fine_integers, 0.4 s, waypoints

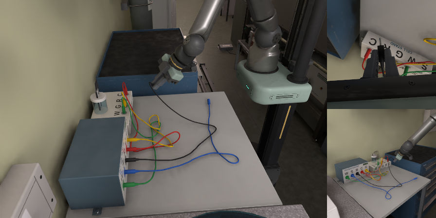R 579 230 106, 65 -14 -75, -29 87 -41, 11. Camera 589 1093 587, -4 -82 -57, -100 7 -3
57895,22994,10645,-5507,23934,-3928,1055

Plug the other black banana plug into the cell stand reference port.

63543,23947,10508,-251,22218,-2929,34
